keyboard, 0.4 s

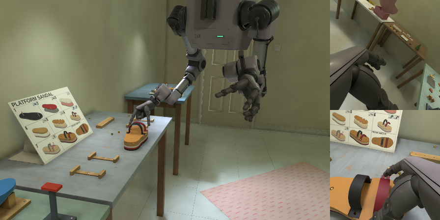R -125 438 1343, -9 87 -49, -96 5 28, 63, tips 15 -4 125, 26 103 125, 5 45 63, -12 43 56, -28 40 51. L 214 174 767, -78 45 -43, -55 -20 81, 96, tips 15 12 123, 26 -105 124, 5 -106 125, -16 -106 122, -40 -102 103. Base. Camera 526, 1 26 97, 100 -3 0

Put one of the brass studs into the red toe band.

R> r1 z2 thumb 0 -4 -1 index 0 -3 0 middle 0 -1 7 ring 0 -1 5 little 0 -1 3
